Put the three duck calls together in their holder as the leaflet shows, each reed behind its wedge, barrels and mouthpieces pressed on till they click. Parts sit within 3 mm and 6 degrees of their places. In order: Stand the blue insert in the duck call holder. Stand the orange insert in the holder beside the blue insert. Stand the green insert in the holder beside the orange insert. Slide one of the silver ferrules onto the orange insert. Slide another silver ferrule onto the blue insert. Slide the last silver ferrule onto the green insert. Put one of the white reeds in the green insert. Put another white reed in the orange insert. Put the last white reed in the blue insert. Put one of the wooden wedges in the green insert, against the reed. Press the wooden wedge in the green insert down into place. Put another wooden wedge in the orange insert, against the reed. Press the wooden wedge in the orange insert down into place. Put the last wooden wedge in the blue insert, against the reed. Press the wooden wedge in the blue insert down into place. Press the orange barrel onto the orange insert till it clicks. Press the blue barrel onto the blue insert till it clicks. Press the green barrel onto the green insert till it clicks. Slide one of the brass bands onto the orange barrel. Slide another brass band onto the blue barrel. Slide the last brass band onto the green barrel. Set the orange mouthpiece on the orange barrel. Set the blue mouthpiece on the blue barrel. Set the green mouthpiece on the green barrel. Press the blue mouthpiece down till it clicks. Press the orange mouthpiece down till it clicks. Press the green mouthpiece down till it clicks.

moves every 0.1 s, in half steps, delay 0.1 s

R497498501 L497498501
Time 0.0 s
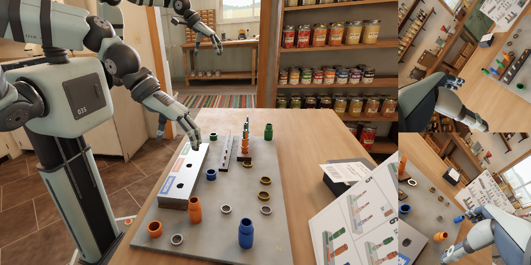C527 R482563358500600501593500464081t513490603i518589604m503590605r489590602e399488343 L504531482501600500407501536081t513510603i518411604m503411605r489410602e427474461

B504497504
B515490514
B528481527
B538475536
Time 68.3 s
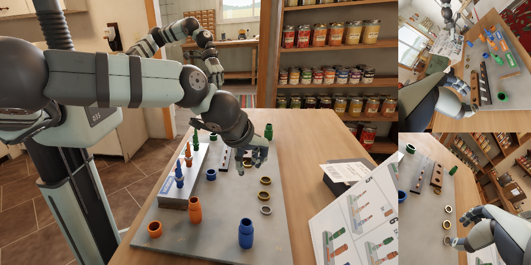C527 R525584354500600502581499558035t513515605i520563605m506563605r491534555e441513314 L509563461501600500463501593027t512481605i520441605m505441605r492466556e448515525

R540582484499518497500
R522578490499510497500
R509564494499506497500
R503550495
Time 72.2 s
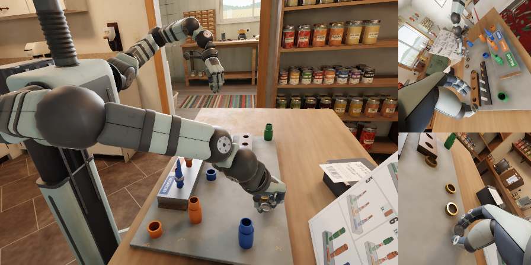C527 R533609350500600501587499549024t512521604i520557606m506557605r491534553e451528319 L509563460501600500463501593027t512481605i520441605m505441605r492466556e448515525

R476404528t501503500m499499499r500501499e479448496
R468410541e478446501
R459422557
R452436567
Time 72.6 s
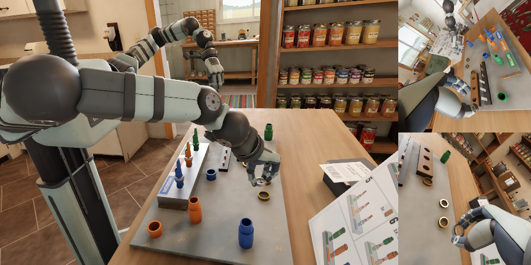C527 R529591356501600501587499549024t513521604i520557606m505557605r491535552e446517318 L509563461501600500463501593027t512481605i520441605m505441605r492466556e448515526

R445452575498498499500
R441464581
R439478585
R440488588
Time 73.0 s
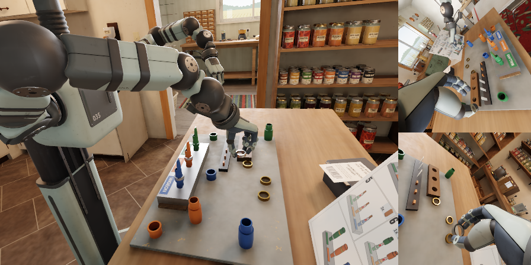C527 R519580371501600501587499550024t513521604i520557606m505557605r491535552e443508320 L509563461501600500463501593027t512481605i520441605m505441605r492466556e448515525

R440494588e513484533
R441498586e516486540
R440500588e518484548
R439502585500500500500e518482555
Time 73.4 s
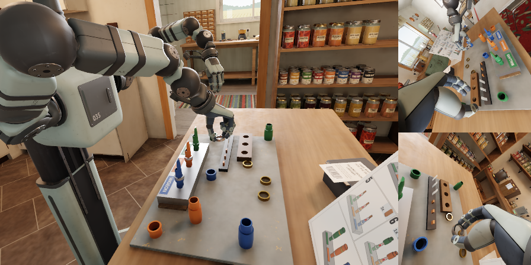C527 R507578390501600501587499550024t513521604i520557606m505557605r491535552e444504326 L509563461501600500463501593027t512481605i520441605m505441605r492466556e448515525

R440504583e518482560
R440506583e518484567
R448508574e516488566
R455510562e513494559
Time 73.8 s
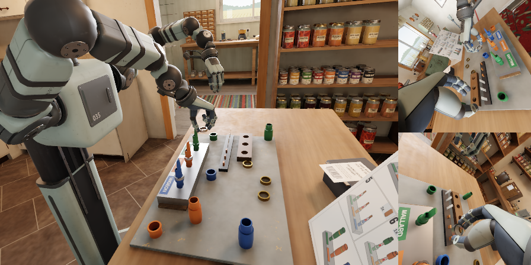C527 R494579409501600501587499550024t513521604i520557606m505557605r491535552e448499339 L509563461501600500463501593027t512481605i520441605m505441605r492466556e448515525

R468510546e511500547
R478512529500500500500e510504534
R487508513
hold
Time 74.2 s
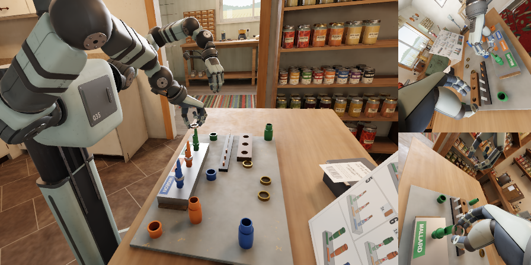C527 R488581419500600501587499550024t513521604i520557606m505557605r491535552e450498349 L509563461501600500463501593027t512481605i520441605m505441605r492466556e448515525

hold
hold
R502500501502500504500
R503502502506500506500
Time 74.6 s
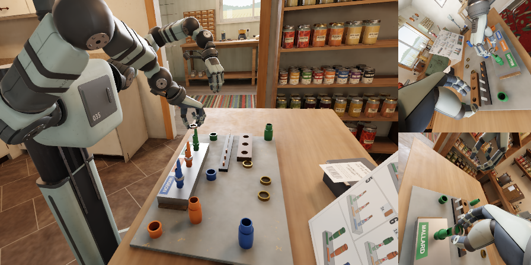C527 R487582420500600501587499550024t513521604i520557606m505557605r491535552e450499349 L509563461501600500463501593027t512481605i520441605m505441605r492466556e448515525

R503502502
R501504498
R498514499t499504499
R497528498
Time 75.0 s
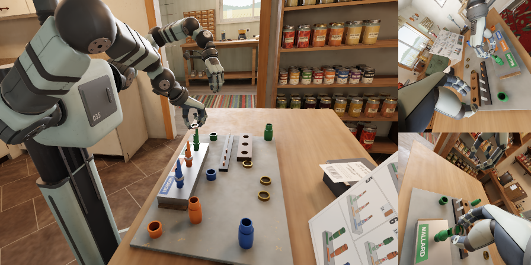C527 R488583420498600504587500550024t513520604i520557606m505557604r491535552e451500348 L509563461501600500463501593027t512481605i520441605m505441605r492466556e448515525

R497538498
R498542499
R498540499t501502500i500498499m501499500
R498532499500500500500t500502500
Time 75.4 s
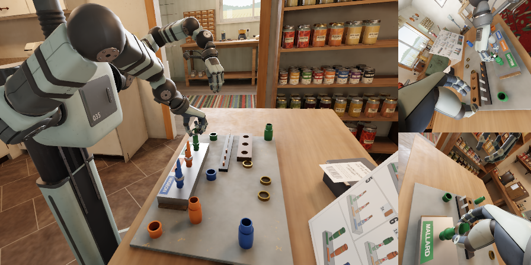C527 R488590420498600503587500550022t512522604i520556605m505557605r491535552e454504350 L509563461501600500463501593027t512481605i520441605m505441605r492466556e448515525

R497522498t501501500m500499500
R497516498m500499500
R497512498t500499501i500501501m500500501r500499504
R498512499m500500501
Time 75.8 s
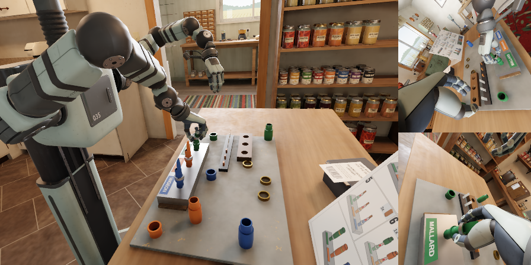C527 R488596420497600503587501550018t513524604i520554604m505556605r491535552e456507351 L509563461501600500463501593027t512481605i520441605m505441605r492466556e448515525

R498510499t500502500m500499500r500499502
R498506499t500501500i500499500r500500501
Rt500503500
Rt500504499i500498499m500498499r500500499
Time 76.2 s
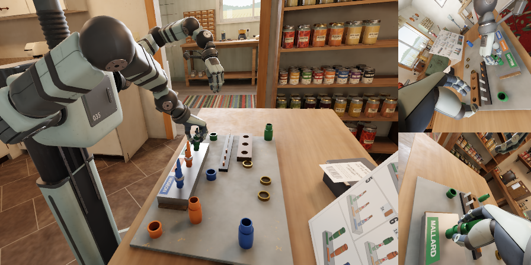C527 R488598420497600503587501549018t513524605i520554605m505555605r491534555e457508351 L509563461501600500463501593027t512481605i520441605m505441605r492466556e448515525

Rm500498500r500500498
hold
Rt500502499i500499500
Rt500501500m500499499
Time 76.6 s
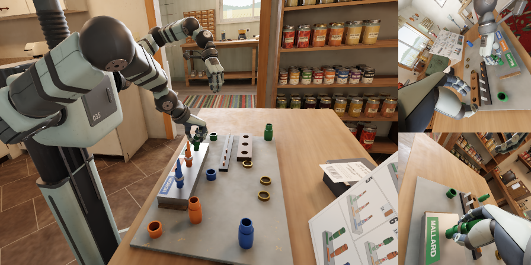C527 R488598420497600503587501550017t513525604i520554605m505555606r491534554e457509351 L509563461501600500463501593027t512481605i520441605m505441605r492466556e448515525

R496500500t500499500i500501500m500500499r500500501
Rm500501499
Rt500499500i500502500m500502500
Rt500498500i500502500
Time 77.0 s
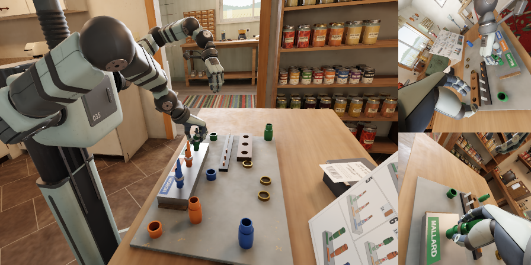C527 R488598421497600503587501550019t512524604i520555605m505556605r491534554e457509351 L509563461501600500463501593027t512481605i520441605m505441605r492466556e448515525

Rt500496500i500503500m500504500
Rt500494500i500505500m500505500
Ri500505500r500500501
hold
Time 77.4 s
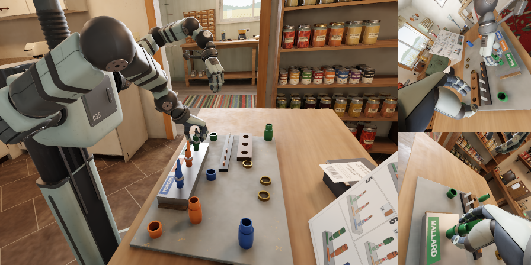C527 R488598421497600503587501550028t512519604i520559605m505560605r491534555e457509351 L509563461501600500463501593027t512481605i520441605m505441605r492466556e448515525

hold
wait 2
R498478499
R497456498e488480488
R497432498
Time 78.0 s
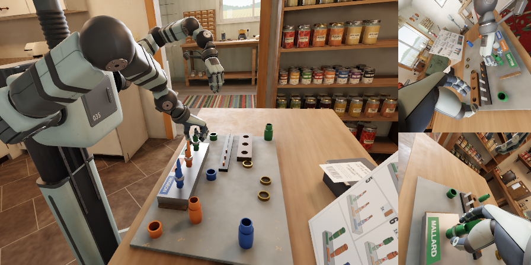C527 R488598421497600503587501550031t512518604i520561605m505562605r491534555e456508351 L509563461501600500463501593027t512481605i520441605m505441605r492466556e448515525

R497418498
R498420496
R497436498
R497464498
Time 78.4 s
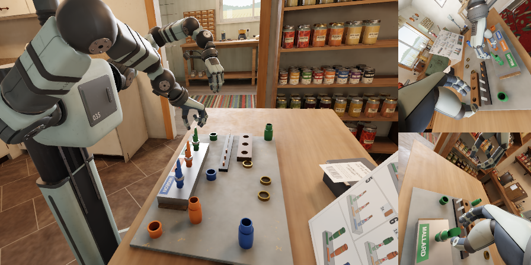C527 R488581420498600503587500550031t512518604i520561605m505562605r491534555e451499348 L509563461501600500463501593027t512481605i520441605m505441605r492466556e448515525

R498486499
hold
hold
B499500500
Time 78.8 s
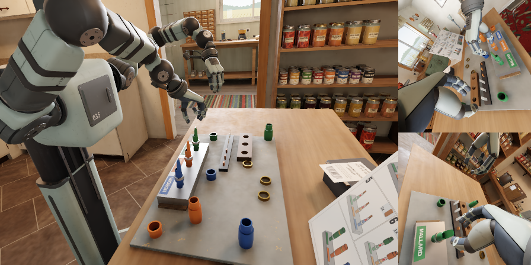C527 R488577420498600503587501550031t512518604i520561605m505562605r491534555e449497348 L509563461501600500463501593027t512481605i520441605m505441605r492466556e448515525

B491500500
B477500500
B460500501
B449500501
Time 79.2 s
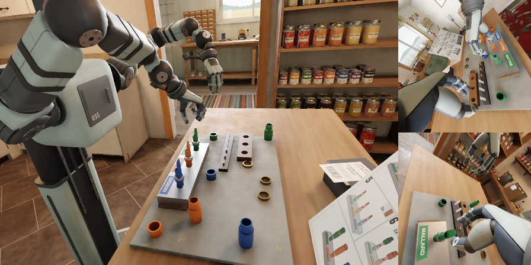C527 R486577421497600503587501550031t512518604i520561605m505562605r491534555e445497349 L507564461500600500463500593027t512481605i520441605m505441605r492466556e444515526

B445500501
B448500501
B457500501
B472500500
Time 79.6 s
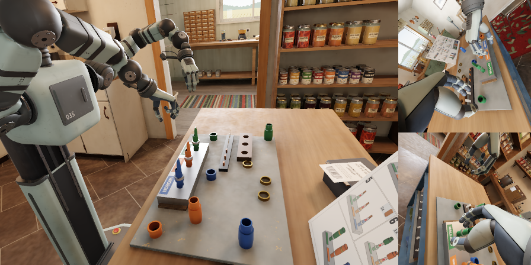C527 R462576427498600503586500550031t512518604i520561605m505562605r491534555e424497354 L482562467502600500463501593027t512481605i520441605m505441605r492466556e423515531

B489500500
hold
hold
hold
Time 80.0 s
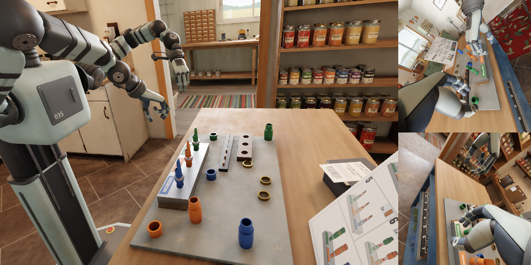C527 R456577428498600503587500550031t512518604i520561605m505562605r491534555e417497355 L476563468501600500463501593027t512481605i520441605m505441605r492466556e416515533

hold
hold
hold
hold
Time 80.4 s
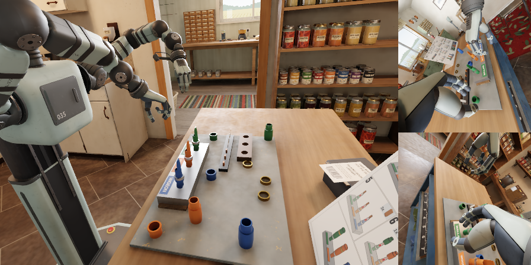C527 R456577428498600503587500550031t512518604i520561605m505562605r491534555e417497355 L477563468501600500463501593027t512481605i520441605m505441605r492466556e416515533

hold
hold
hold
Lt500501500i499498501
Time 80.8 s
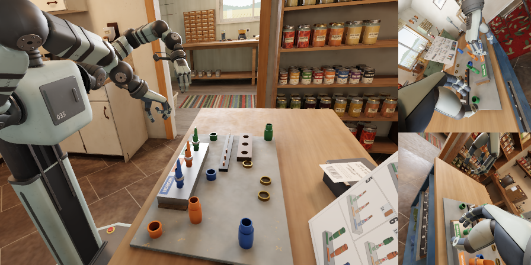C527 R457577428497600503587501550031t512518604i520561605m505562605r491534555e417497355 L477563468501600500463501593027t512481605i520441605m505441605r492466556e416515533

Lt500508501i498490502m499508495
Lt500518501i496479501m499518481
Lt500525499i495475498m500519468
Lt501522498i495480497m500511467
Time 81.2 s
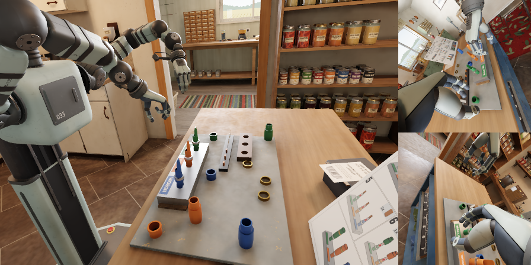C527 R456577428498600503587501550031t512518604i520561605m505562605r491534555e417497355 L477563468501600500463501593032t512485605i519435607m505446602r492466556e416515533

Lm501504478
Li498496499m501502490
Lm500502496
Lm500501498
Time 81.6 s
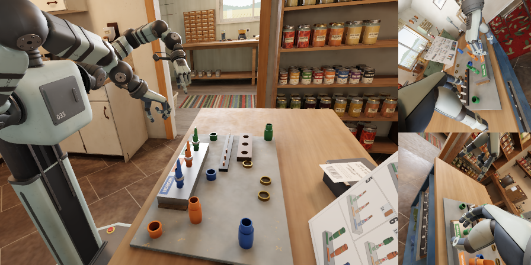C527 R456577428497600503587501550031t512518604i520561605m505562605r491534555e417497355 L477563468501600500463501593061t513510604i513411604m505463565r492466556e416515533

Lt500497501
R498484492 L512492491t500492501i500503501
R500458484 L535482481500498500500t500489501i500507501
R506442459 L557480471497488501500t500488500i500509501
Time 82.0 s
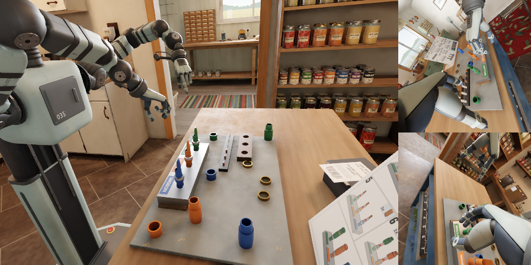C527 R456575427497600503587501550031t512518604i520561605m505562605r491534555e417496355 L479562468501600500463501593054t513505605i513413605m505464563r492466556e416514532

R512440430500498500500 L572484466495474504500t500489500i500510500
R516450409500494500500 L576492464492464505500t500489500i500507499
R517462398500492500500 L575496466491460506500t500489500
R519474395500492500500 L567500470490462505500t500489500i500504499
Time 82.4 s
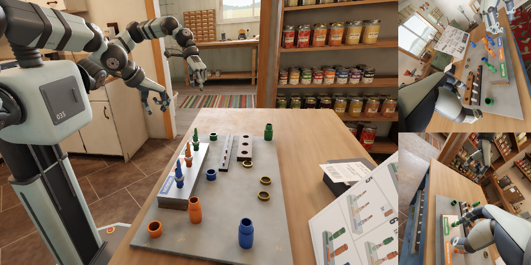C527 R460564412498600503585500552031t512518604i520561605m505562605r491534555e409493342 L494559461498600496445503584034t513491605i513427606m505464563r492466556e425508523

R519482395500492500500e466526421 L563502473491462504500t500489500i500507500
R519486395500492500500e466530425 L559510475492462505500t500491500i500509500
R519492392498492499500e465530434 L556520473492462505500t500491500i500511500
R520494393498492499500 L551530475492462505500t500497500i500511500
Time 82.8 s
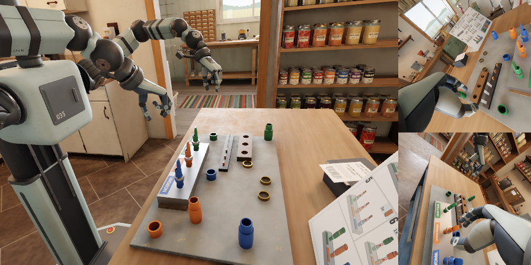C527 R464560391498600503582500557031t512518604i520561605m505562605r491534555e401497325 L507561455496599489425504566018t513479605i513435606m505464563r492466556e432507515

R520496390500492500500 L546540479492462505500t500496500i500511500
R519498395500492500500 L538550483492462505500t500493498i500508498m500500499r500500499
R519500395499492497500 L531558488491462504500t503472488i504525489m500500498r500500498
R520500393498492499500 L525566489491462504500t499500500i500502500m500499500r500501500
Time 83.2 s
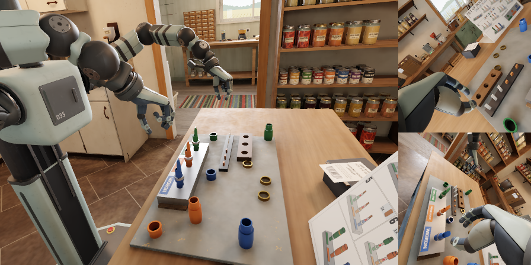C527 R469560368499600502579500562031t512518604i520561605m505562605r491534555e393503315 L517570451496598482409504542004t513472604i513448604m505464562r492466555e439510509

R520500393500492500500 L519574493491462506500t501489496i502513496m500500499r500500499e528540484
R522500394500494500500 L515580495492466505500t499510503i499492503m500500501r500500501
R521504396500494500500 L509582496493474503500i499493502
R518504405498496499500 L504570498496484502500
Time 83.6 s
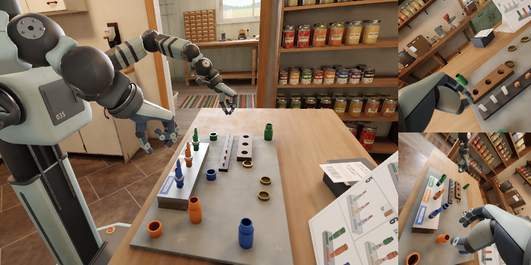C527 R474561345499600502575499566031t512518604i520561605m505562605r491534555e389506310 L522586449498597475402502518000t513467603i514453604m505463562r492466555e445518506

R515506418 L500556500
R511508436 L499532502
R509512454500500500500
R504508474
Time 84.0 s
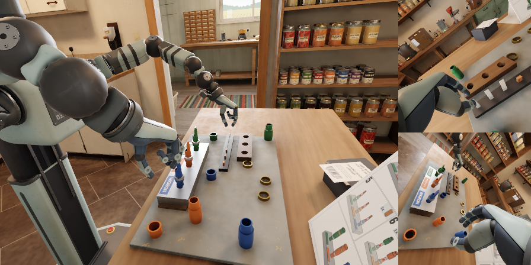C527 R477562330499600502574499567031t512518604i520561605m505562605r491534555e390507310 L522596448498597474401501513005t513473604i513448605m505463562r492466555e447523505

L497498501
R497500501
hold
hold
hold
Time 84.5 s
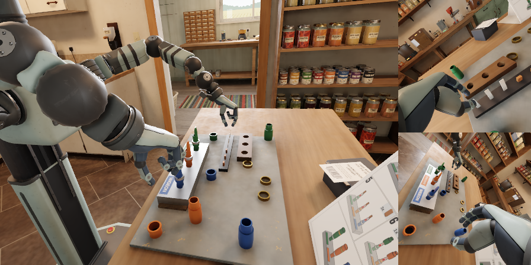C527 R477564327499600502574499567031t512518604i520561605m505562605r491534555e391508310 L522596449498597474401501513006t513474604i513448605m505463562r492466555e447524505

hold
R498498503 L498498503
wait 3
L499502502
L502510501503498507500
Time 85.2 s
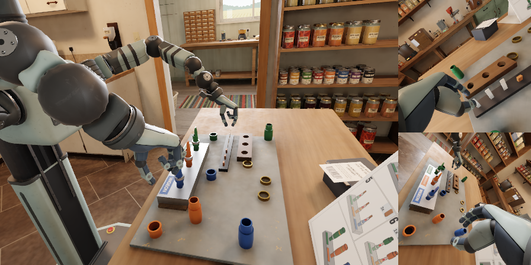C527 R477564327499600502574500567031t512518604i520561605m505562605r491534555e391508310 L522596449498597474401501513006t513474604i513448605m505463562r492466555e447524505

L504520500504498512500
R497500501 L503522499
L500520500
L497512501
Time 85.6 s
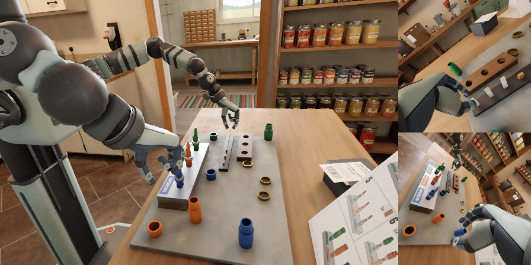C527 R478564327499600502574500567031t512518604i520561605m505562605r491534555e391508310 L523600449493597476401496512006t513474604i513448605m505463562r492466555e449525501

L497502501500500500500
hold
hold
Lt500499500i500500501
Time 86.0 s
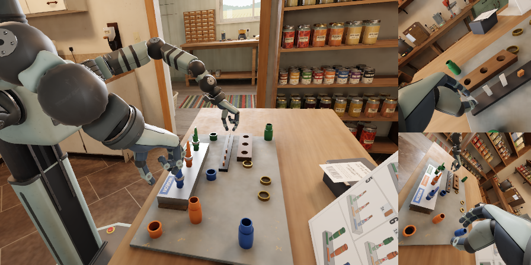C527 R477564327499600502574499567031t512518604i520561605m505562605r491534555e391508310 L523601449492597476401495512006t513474604i513448605m505463562r492466555e449525501

Lt499496500i500504500
hold
Lt500496500i501506500
Lt500496500i500505500
Li500505500
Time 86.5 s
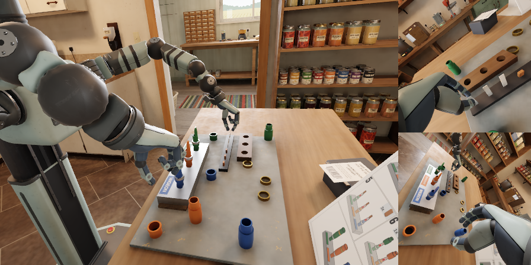C527 R477564327499600502574500567031t512518604i520561605m505562605r491534555e391508310 L523601449492597476401495512000t512470604i513452605m505463562r492466555e449525501

Lt500497500i501505499
Lt500496500
Lt500499499
Lt501495498i501506498m500500498r500500499
